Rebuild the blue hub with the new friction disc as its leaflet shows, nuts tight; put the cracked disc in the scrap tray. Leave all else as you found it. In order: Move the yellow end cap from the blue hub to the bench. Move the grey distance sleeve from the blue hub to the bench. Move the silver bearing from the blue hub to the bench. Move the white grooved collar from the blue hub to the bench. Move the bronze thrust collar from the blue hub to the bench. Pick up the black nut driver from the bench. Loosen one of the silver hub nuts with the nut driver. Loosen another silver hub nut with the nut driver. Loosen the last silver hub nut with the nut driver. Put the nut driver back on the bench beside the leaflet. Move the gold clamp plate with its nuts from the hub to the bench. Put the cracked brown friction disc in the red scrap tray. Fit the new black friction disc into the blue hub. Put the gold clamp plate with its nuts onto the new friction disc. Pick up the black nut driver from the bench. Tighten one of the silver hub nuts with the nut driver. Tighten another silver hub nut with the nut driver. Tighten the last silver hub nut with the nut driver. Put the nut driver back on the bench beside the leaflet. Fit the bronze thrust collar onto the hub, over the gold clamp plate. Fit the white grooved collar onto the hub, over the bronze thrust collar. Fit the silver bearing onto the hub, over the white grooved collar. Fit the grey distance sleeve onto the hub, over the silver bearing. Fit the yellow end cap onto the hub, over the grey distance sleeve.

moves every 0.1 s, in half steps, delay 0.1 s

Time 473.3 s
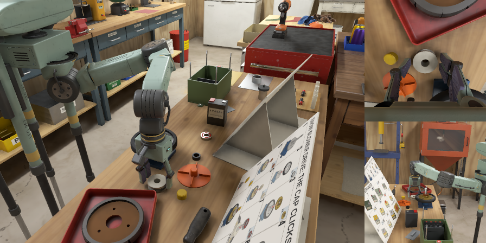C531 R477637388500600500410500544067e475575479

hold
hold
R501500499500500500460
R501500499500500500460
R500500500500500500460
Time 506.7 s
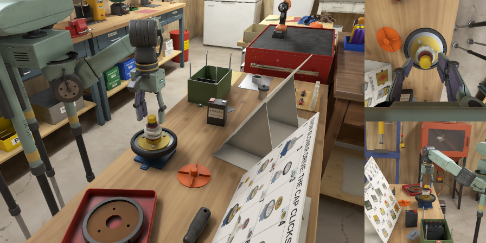C531 R473603423500600500410500544062e463562510

R500492500
R500470500
R499448507
R495434520
R492436541
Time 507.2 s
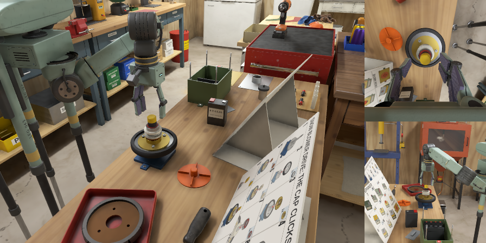C531 R473597423500600500410501544065e462560510

R488448567
R484464586
R483472590
R484476577
R489482560
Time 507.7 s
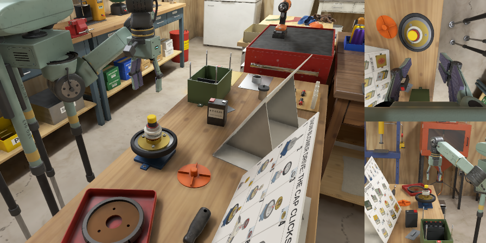C531 R469584441501600499410501544065e453559523

R492490541
R495496520
hold
hold
hold
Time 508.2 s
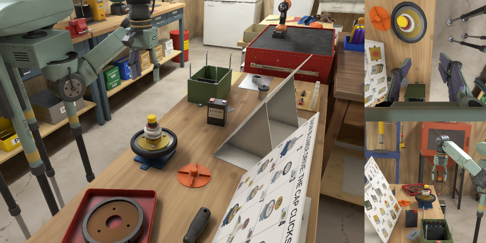C531 R467581451501600500410501544065e449560530

hold
hold
hold
hold
hold
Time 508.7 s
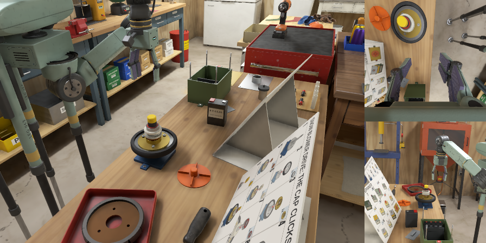C531 R467581451500600500410500544065e449560530

hold
hold
hold
hold
hold
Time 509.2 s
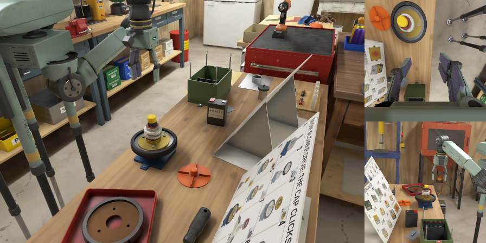C531 R467581451500600500410500544065e449560530

done
